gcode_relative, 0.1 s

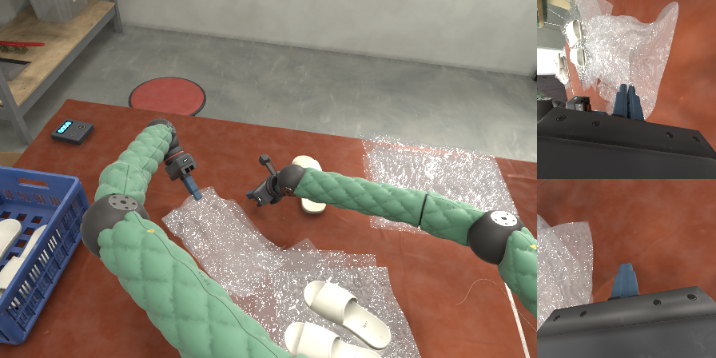R 834 500 44, 31 58 -75, 88 -47 0, 0. L 762 651 86, -47 -60 -64, 40 51 -77, 2. Camera -11 397 1004, 69 4 -72, 13 -99 7

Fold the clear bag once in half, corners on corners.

T1 G91 G1 X-6.8 Y3.1 Z0.8 A0.2 B-0.3 C4.0 S0.3
T2 G91 G1 X0.2 Y0.5 Z2.7 A0.0 B0.0 C0.0 S0.0
